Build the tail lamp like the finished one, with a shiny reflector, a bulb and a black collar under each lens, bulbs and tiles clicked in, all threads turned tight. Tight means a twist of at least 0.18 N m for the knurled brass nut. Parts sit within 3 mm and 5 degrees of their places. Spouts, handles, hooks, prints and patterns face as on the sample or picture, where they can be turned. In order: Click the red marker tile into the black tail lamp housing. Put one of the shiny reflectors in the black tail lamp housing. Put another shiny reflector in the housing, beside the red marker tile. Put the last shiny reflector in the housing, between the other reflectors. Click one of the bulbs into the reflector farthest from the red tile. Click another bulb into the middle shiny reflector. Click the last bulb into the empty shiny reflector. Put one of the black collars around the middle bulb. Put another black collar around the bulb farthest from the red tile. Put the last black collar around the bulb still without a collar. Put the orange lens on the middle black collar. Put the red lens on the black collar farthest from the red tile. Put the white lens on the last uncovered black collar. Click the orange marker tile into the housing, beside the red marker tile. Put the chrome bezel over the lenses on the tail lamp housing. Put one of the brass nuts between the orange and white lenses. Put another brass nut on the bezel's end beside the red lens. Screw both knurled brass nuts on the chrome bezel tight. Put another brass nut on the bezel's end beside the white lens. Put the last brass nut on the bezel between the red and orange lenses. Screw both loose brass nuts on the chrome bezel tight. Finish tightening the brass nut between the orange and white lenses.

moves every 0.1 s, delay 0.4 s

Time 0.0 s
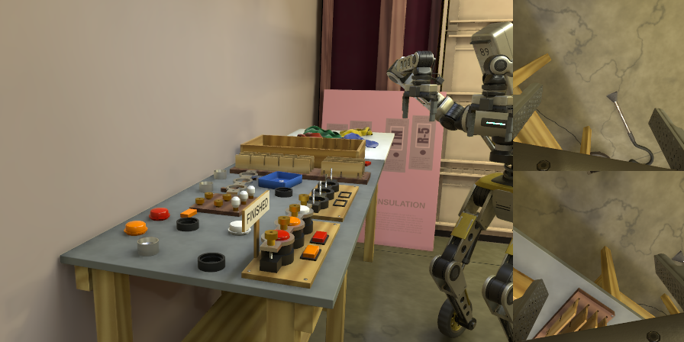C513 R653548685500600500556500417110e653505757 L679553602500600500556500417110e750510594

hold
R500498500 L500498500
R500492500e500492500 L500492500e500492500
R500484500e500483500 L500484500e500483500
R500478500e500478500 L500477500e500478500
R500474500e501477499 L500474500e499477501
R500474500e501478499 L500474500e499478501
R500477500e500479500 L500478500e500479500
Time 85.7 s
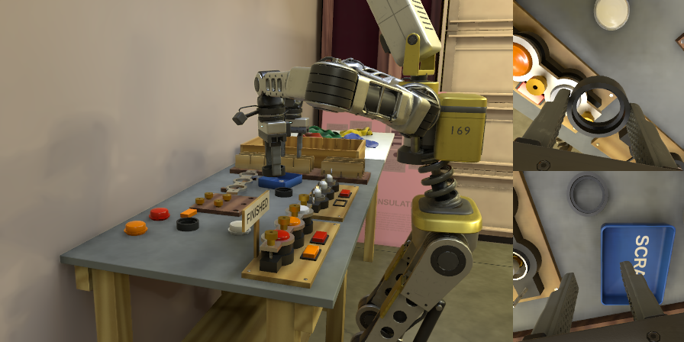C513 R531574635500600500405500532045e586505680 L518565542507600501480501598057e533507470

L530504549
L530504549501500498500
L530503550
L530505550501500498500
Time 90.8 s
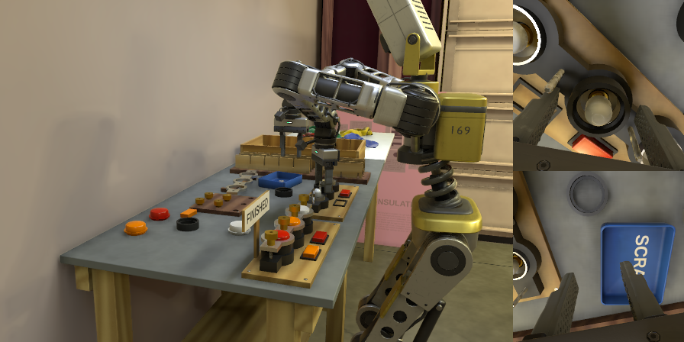C513 R531574636500600500405500532045e586505680 L554593600500600500481500598078e524508542

L497467498
L488461492
L477461485500500500503
L465472477
R500500499501500500536 L458487473
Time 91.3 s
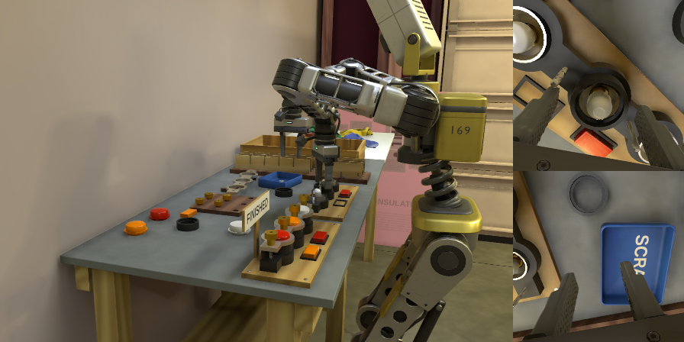C513 R531574636500600500405500532045e586505680 L553586600500600500481500598078e524504539

R498503496 L454500470
R496507492 L454507470
R493515483 L454510470
R491522475 L454511470
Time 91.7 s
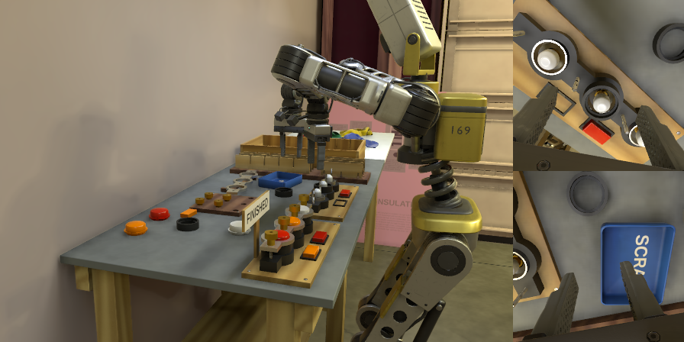C513 R531574635500600500405500532050e585505680 L542573592500600500481500598081e521499523

R489526470 L453510470
R488525470 L454510470
R491520476 L454510470
R494513484 L454510470
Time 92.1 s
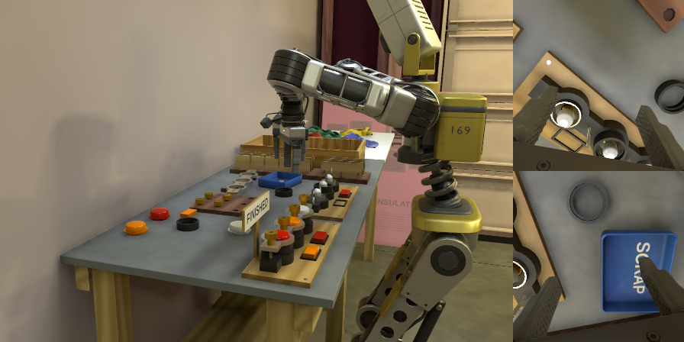C513 R528580629500600500405500532081e579507676 L520576578500600500481500598081e520504508

R497506492 L454509471e502507485
L454509471
R500500500 L454509471
L455511470
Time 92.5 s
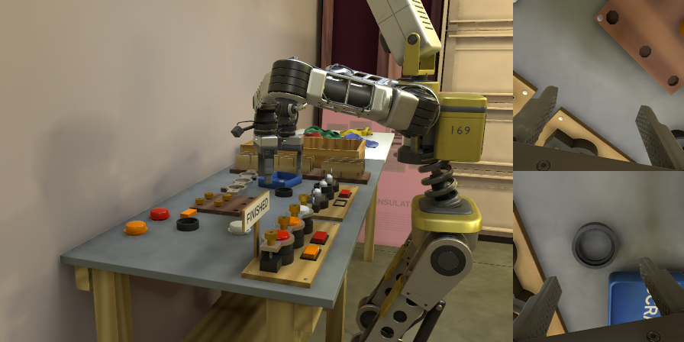C513 R524588619500600501405500532081e570511669 L503580567500600500481500598081e520509498

L454510470
L454510470
L457509473
L461508476
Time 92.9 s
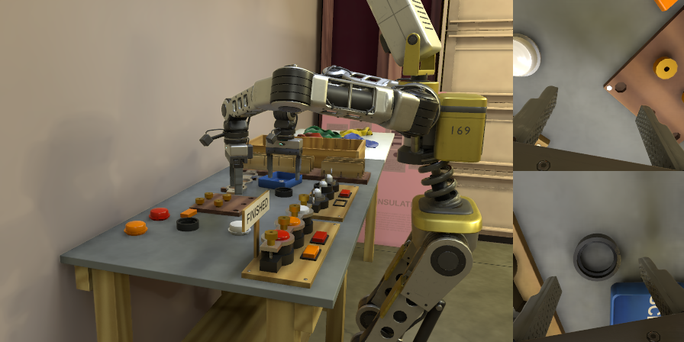C513 R524589618500600500405500532081e570511668 L483584554500600500481500598081e520513494

L470506482
L481504488
L491502495
L497500499
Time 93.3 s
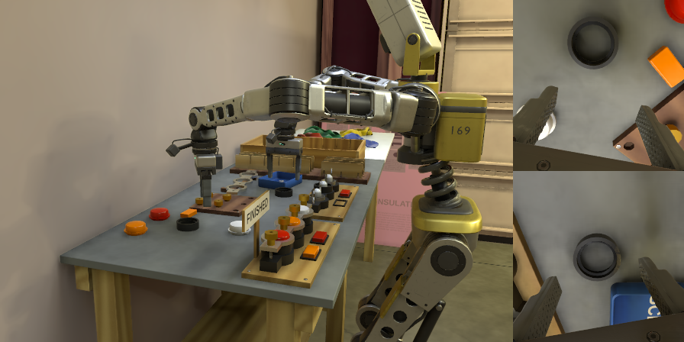C513 R524589618500600500405500532081e570511668 L464588542501600500481500598081e518519498

hold
hold
L500506500
L500513500
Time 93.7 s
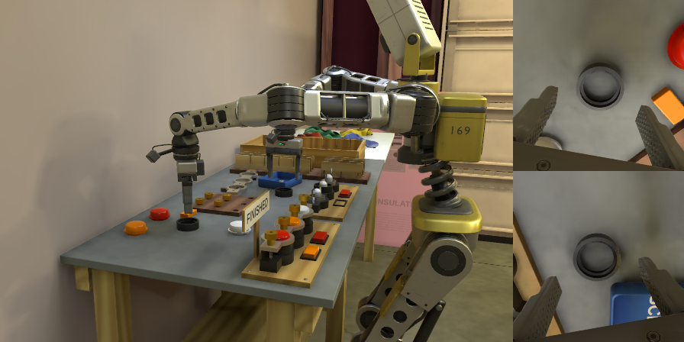C513 R524589618500600500405500532081e570511668 L457589537500600500481500598081e518521500

L500520501
L500522501
L500521501
L500517500
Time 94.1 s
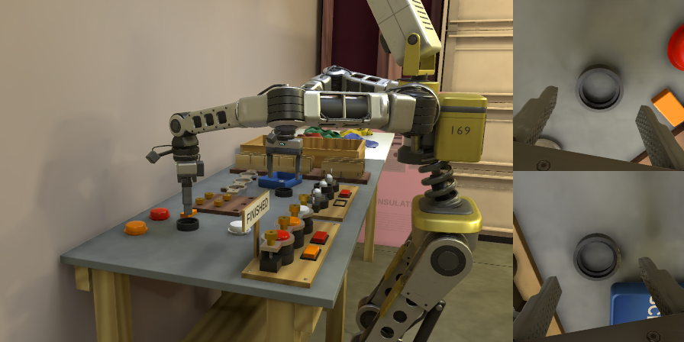C513 R524589618500600500405500532081e570511668 L457593537500600500481500598081e518522501

L500510500
L500504500
L500501500
L500501500500499500473
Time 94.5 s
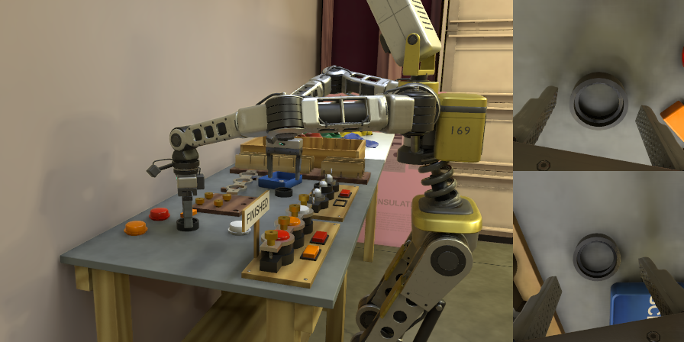C513 R524589618500600500405500532081e570511668 L457600537500600500481500598081e517527502

L500500500
hold
hold
hold
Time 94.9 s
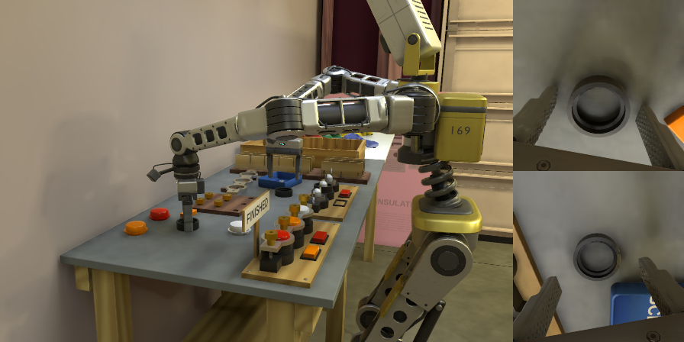C513 R524589618500600500405500532081e570511668 L457602537500600500480500598057e517528503

hold
L501494500
L505488502
L518483508
L532482515500500499500
L543482519500500498500e505480481
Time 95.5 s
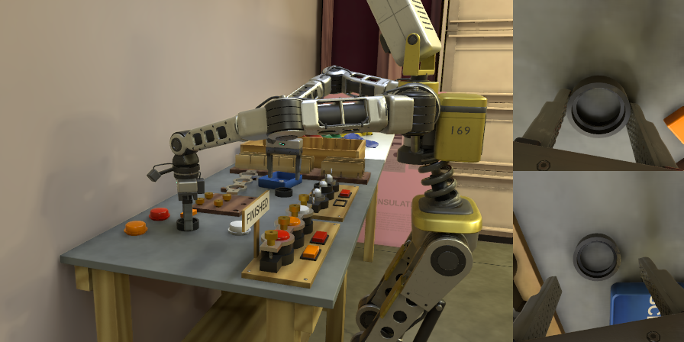C513 R524589618500600500405500532081e570511668 L457601537500600500480500598057e517527502

L549484522501500496500e505481485
L551486523
L551487523500500497500
L551488523500500497500
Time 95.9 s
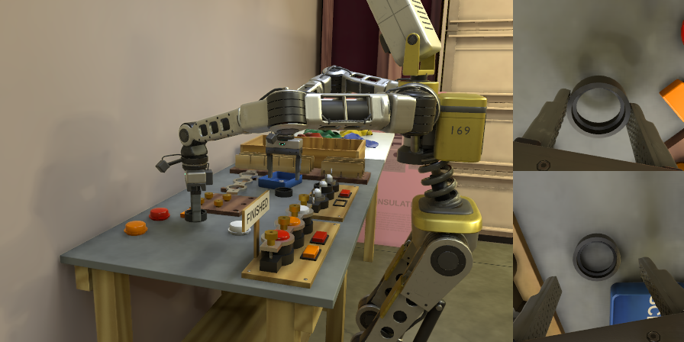C513 R524589618500600500405500532081e570511668 L466594542500600500480500598057e519520495

L550487523501500497500
L550487523501500497500
L551487523501500497500
L551487523500500497500e499489511
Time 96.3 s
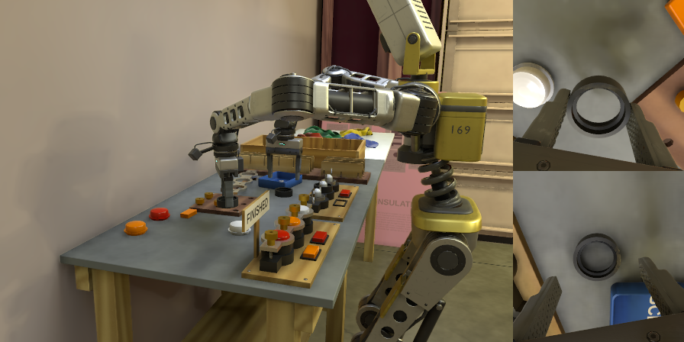C513 R524589618500600500405500532081e570511668 L488588551504600500480500598057e521514491

L550487523500500497500e499486514
R500500500 L550488523501500497500
L551489523501500497500
L551493523501500497500
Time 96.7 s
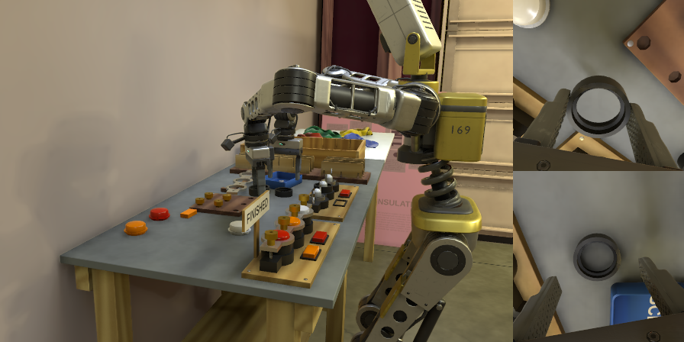C513 R524589618500600500405500532081e570511668 L509583561507600502480500598057e521510493

L549500523500500496500
L538513518
L525523511
L512523505
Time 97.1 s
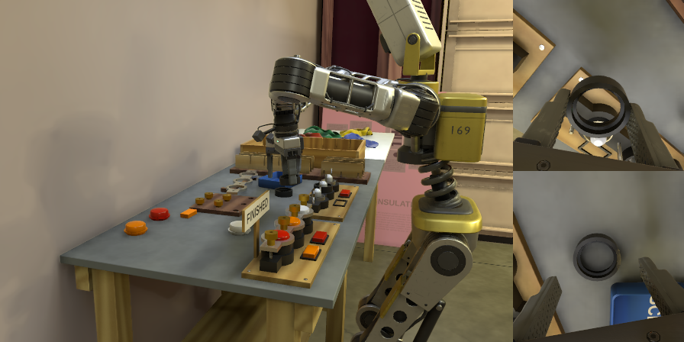C513 R524589618500600500405500532081e570511668 L534578572511599502480500598057e520505501

L504517502501500500500
L500509500
hold
hold
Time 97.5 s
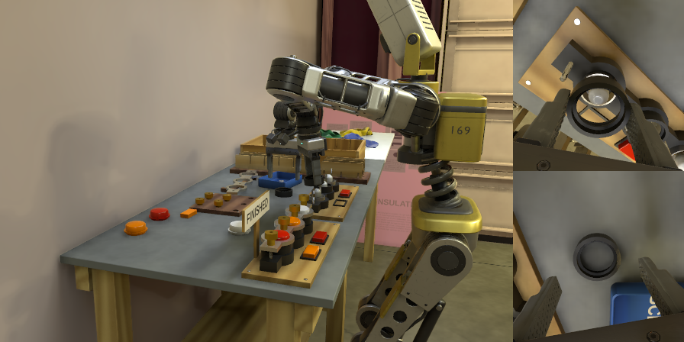C513 R524589618500600500405500532081e570511668 L545584577514599502480501598057e518508511

hold
hold
hold
L499500500
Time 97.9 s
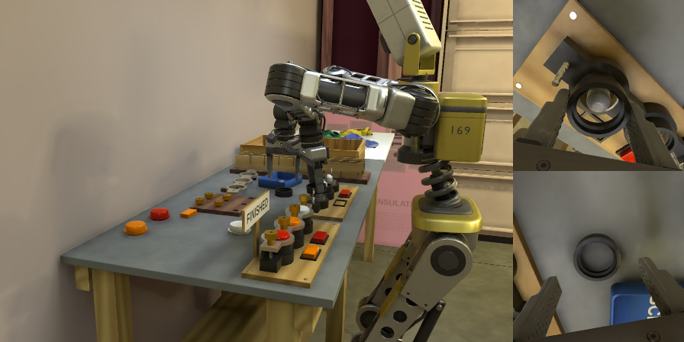C513 R524589618500600500405500532081e570511668 L546587577514599503480500598057e518509511

hold
L499502499
L499504499
L500506500
L500506500
L500505500
L500503500
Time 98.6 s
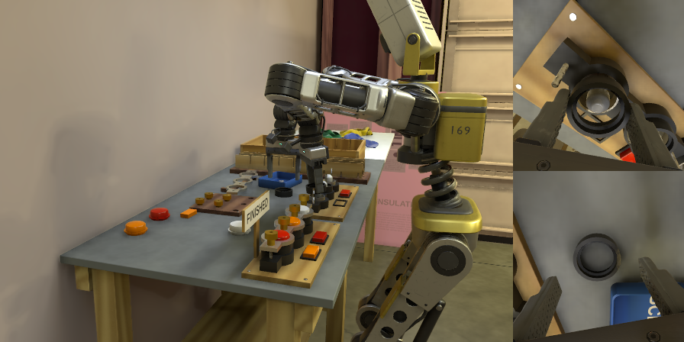C513 R524589618500600500405500532081e570511668 L545588577514599503480500598057e518510510

L502503501500500501500
L503502501
L503502500499500502500
L502502500499500504500
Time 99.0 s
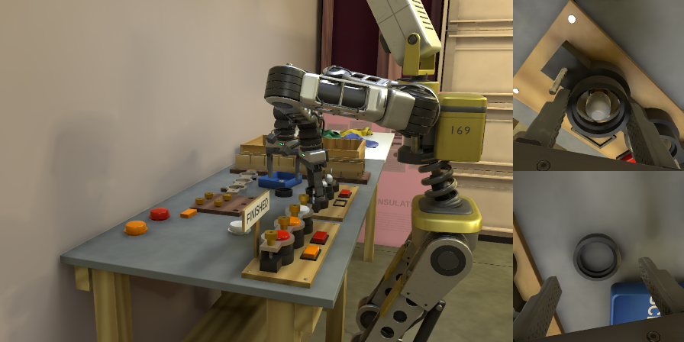C513 R524589618500600500405500532081e570511668 L545590577514599503480500598057e518511511

L501503500499500505500
L500503500499501506500
L499504500499501506500e502492511
L499504500499500506500e502493511
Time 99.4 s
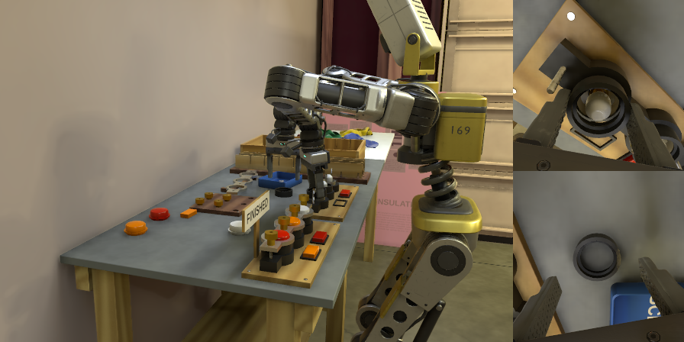C513 R524589618500600500405500532081e570511668 L546591577511599502480500598057e518510513

L500504500
L500503500
L500502500
L500502500500500500500
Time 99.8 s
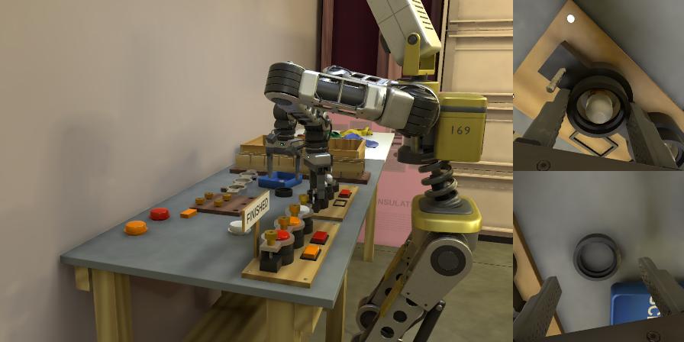C513 R524589618500600500405500532081e570511668 L546593577501600500481500598057e518508517

hold
hold
L500500500
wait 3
R500506500 L500500500500500500521
R500513499
R501520499
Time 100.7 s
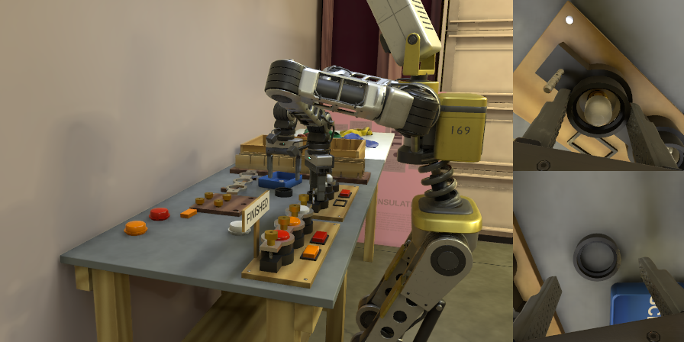C513 R524589618500600500405500532081e570511668 L546593578500600500481500598057e518508518

R501522499
R500521500
R500517500
R500511500
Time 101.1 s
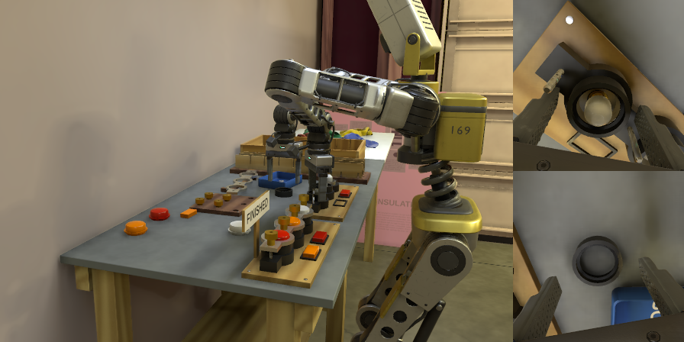C513 R524594618500600500405500532081e569514668 L546593578500600500480500598078e518508518

hold
hold
R500500500500500500473
hold
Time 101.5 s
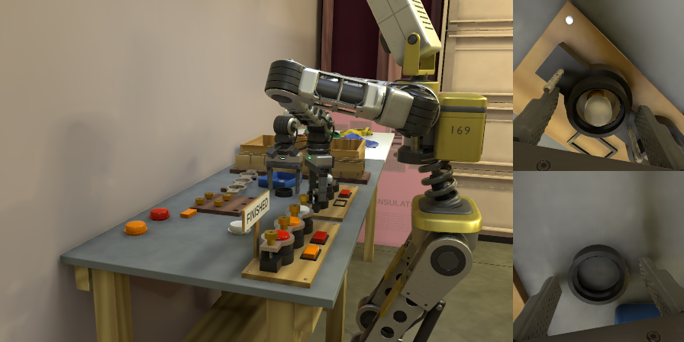C513 R524602617500600500405500532081e567518667 L546593578500600500481500598078e518508518

hold
hold
hold
hold
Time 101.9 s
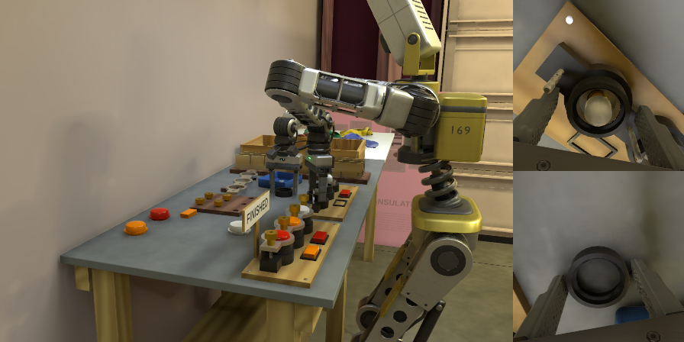C513 R524602617500600500405500532056e567518667 L546593578500600500481500598078e518508518

R500495500 L500494500
R501487500 L499486499
R505475500 L496474498
R511467501 L491465496500500501493
R523465503502500499500 L476466489499501503500
R534468505504500498500e518474511 L461473483499503505500
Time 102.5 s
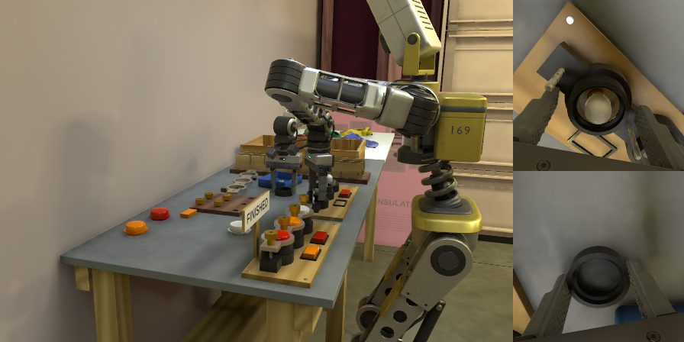C513 R524599617500600500405500532056e568517668 L546590577500600500480500598078e519506517

R543475506505500498500 L451485478499504507500
R548483506505500498500 L447495476498504508500
R551491507506500497500 L446501477498503508500
R549497508507500497500 L445504477499503508500e504504477
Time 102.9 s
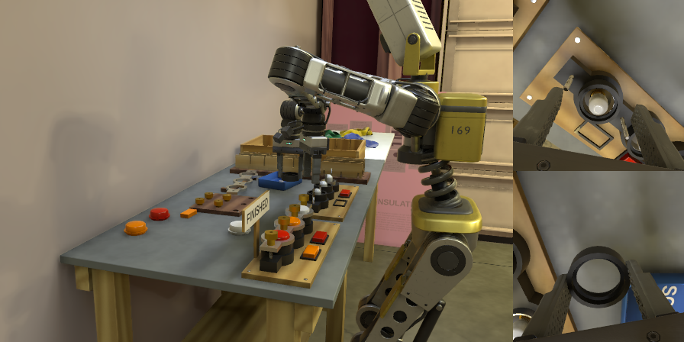C513 R533585619501600503405500532056e574508672 L536577573496600500482500598071e521500507

R539507506505500498500 L445505476499503508500e504504479
R527516503 L446505476499504508500e504506481
R514518501 L446505477499504507500e503508484
R504514500 L446505477499503507500e502509487
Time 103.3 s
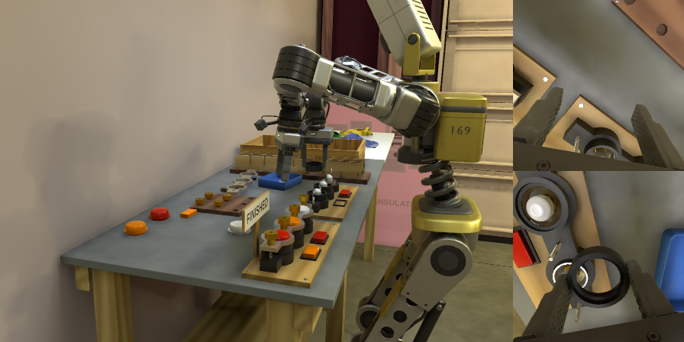C513 R554580621503599512405500532056e582502677 L513576563485599498488500599071e523501495

R500508500 L446504477500503508500e502508489
R500503500 L446504477500504508500
L446504477500504508500
L446504477500503508500
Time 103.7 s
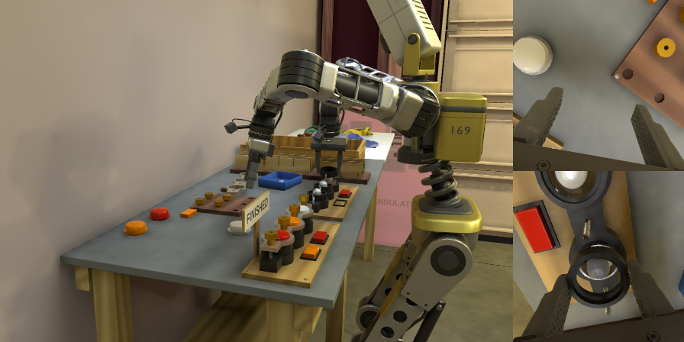C513 R561587622504599513405500532056e582505678 L487579552474596498493500600071e524504488

L446504477500503508500
L446504477500504508500
L446504478500504508500
L447505479500504509500
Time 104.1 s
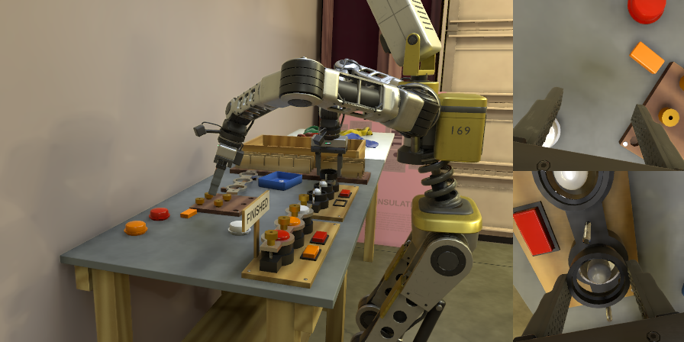C513 R561587622504599513405500532056e582505678 L467580543464593499498500600071e524509485

L450508481500503508500e494514512
L457511483501503507500e493514514
L471512489e493514513
L485512495
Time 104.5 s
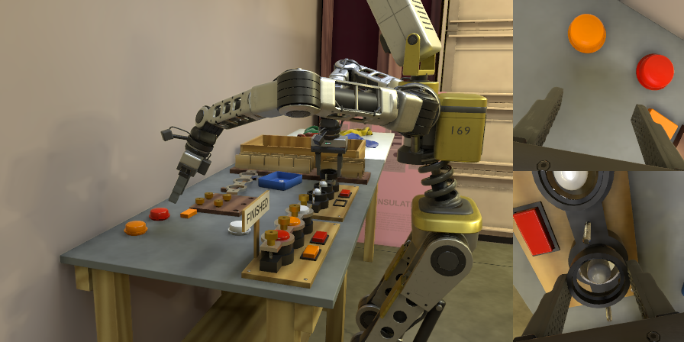C513 R561587622504599513405500532056e582505678 L441583532453588502504501600071e522514487

L494507500
hold
hold
hold
